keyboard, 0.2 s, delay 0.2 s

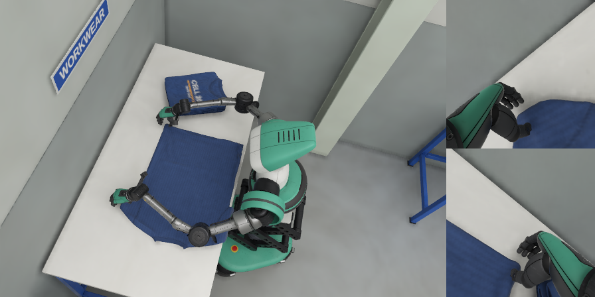R -114 1757 1218, 0 100 0, -97 0 25, 35, tips 15 22 124, 21 72 126, 4 72 126, -12 73 122, -27 75 109. L -282 1763 744, 0 100 0, 97 0 -23, 44, tips 15 -17 124, 21 -76 126, 4 -76 126, -12 -77 121, -28 -79 109. Base. Camera 2623, 10 85 52, 99 -12 0

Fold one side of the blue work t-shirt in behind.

R> f8 L> d1 f8
